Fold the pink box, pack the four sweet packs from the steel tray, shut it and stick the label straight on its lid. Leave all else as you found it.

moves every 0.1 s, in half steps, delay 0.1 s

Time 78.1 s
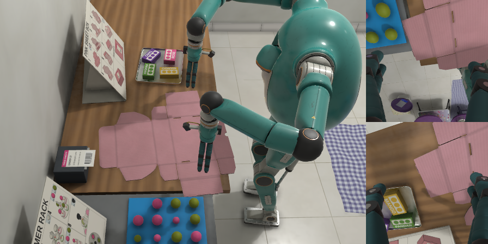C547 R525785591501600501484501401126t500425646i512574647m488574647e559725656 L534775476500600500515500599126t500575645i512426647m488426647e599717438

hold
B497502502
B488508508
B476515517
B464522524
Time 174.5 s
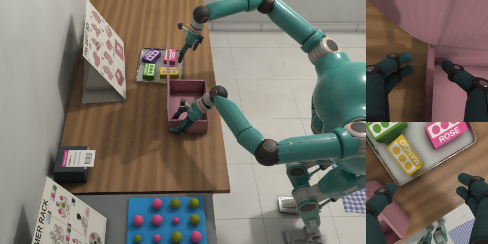C547 R518789628478597513551500586095t500443645i512555647m488555647e601732646 L507805535434575497496500600047t500533645i512469646m488468647e587767475

L522444492504506468500
L530454471505516475500
L537464448506524483500
L540474433508530489500
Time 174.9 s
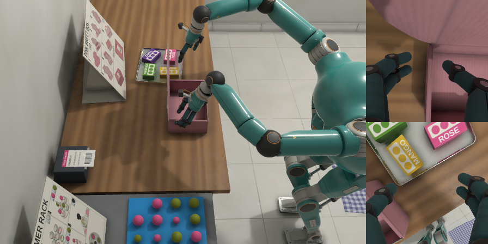C547 R518789628478597513551500586095t500443645i512555647m488555647e601732646 L513794531451587505504496600048t500533645i512469646m488468647e588761469

L541478427510534492500
L542478425509534494500e533514409
L544478425511534494500
L544480425513534497500
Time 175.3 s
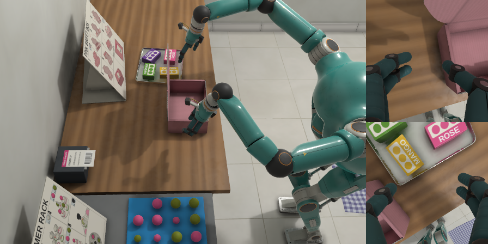C547 R518789628478597513551500586095t500443645i512555647m488555647e601732646 L523788516459588523528488595048t500533645i512469646m488468647e595763448

L542480425513534498500
L542478425512534500500
L544478425514534501500
L544480425516534503500
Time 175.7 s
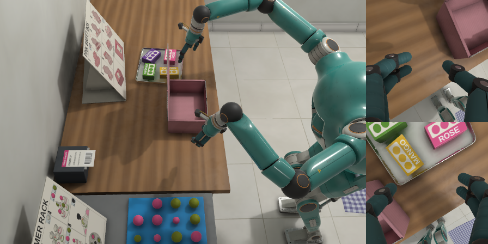C547 R518789628478597513551500586095t500443645i512555647m488555647e601732646 L533783499467585541551480584048t500533645i512469646m488468647e607765432

L544480425515534505500
L542478425515532505500
L538480432515530505500
L525488458509518504500
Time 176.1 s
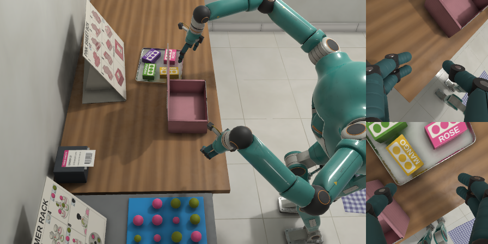C547 R518789628478597513551500586095t500443645i512555647m488555647e601732646 L542778483475578558570473566048t500533645i512469646m488468647e619767421

L509498487504506503500
L500502500
hold
B501500500
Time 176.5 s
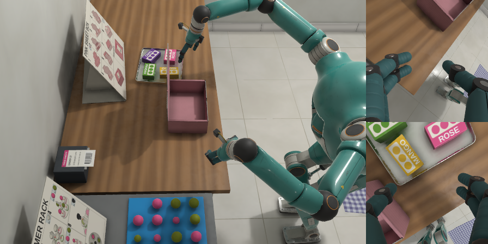C547 R518789628478597513551500586095t500443645i512555647m488555647e601732646 L545777480477575562574473561048t500533645i512468646m488468647e620767420

B506496500
B516489500
B526481500
B535475501
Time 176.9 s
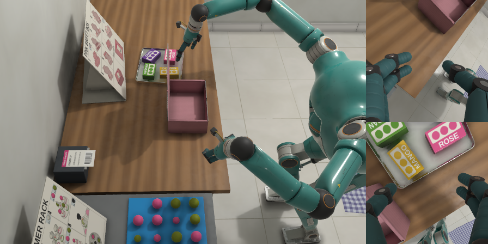C547 R512789631477596514551500586095t500443645i512555647m488555647e595732650 L539777484477575562574473561048t500533645i512469646m488468647e614767424

B542471501
L498500502 B545469501
B545469500
B542470500
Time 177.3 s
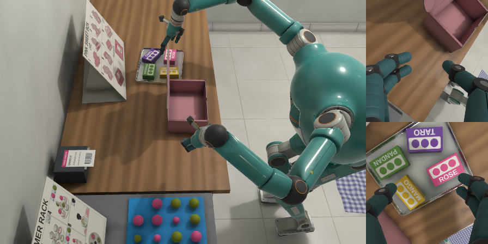C547 R492789644478597513550500586095t500443645i512555647m488555647e575732662 L518777496477576561574473562048t500533645i512469646m488468647e594767436

B536474501
B527481501
B517488500
B507495500
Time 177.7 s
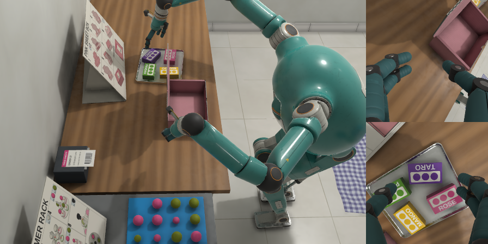C547 R478790652478597513550500586095t500443645i512555647m488555647e561732671 L505778505477576561574472562048t500533645i512468646m488468647e581767445

L505498497500500500500
hold
hold
hold
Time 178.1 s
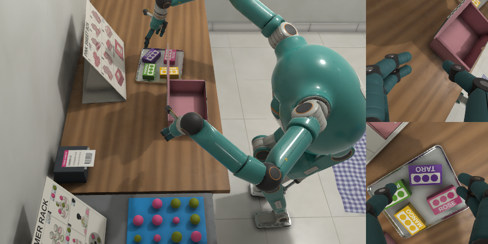C547 R479789652478597513550500586095t500443645i512555647m488555647e561732670 L506777504477576561574472562048t500533645i512469646m488468647e581767445

hold
hold
hold
R494538501
R490576500
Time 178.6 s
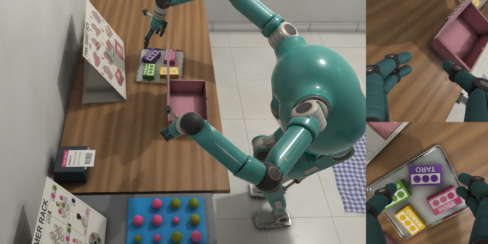C547 R478790652477597513550500586095t500443645i512555647m488555647e561733671 L505777504477576561574472562048t500533645i512468646m488468647e581767445

R490588500
R492578498
R496564499
R498550500
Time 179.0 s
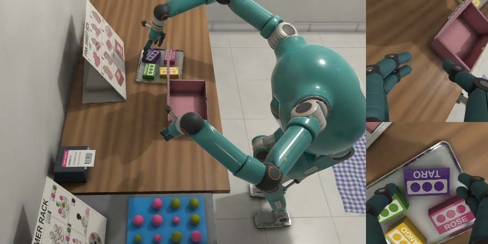C547 R476808652478597513550500586095t500443645i512555647m488555647e558740671 L505777504477576561574472562048t500533645i512469646m488468647e581767445

R500528500
hold
hold
Rt500508500i500496500m500496500
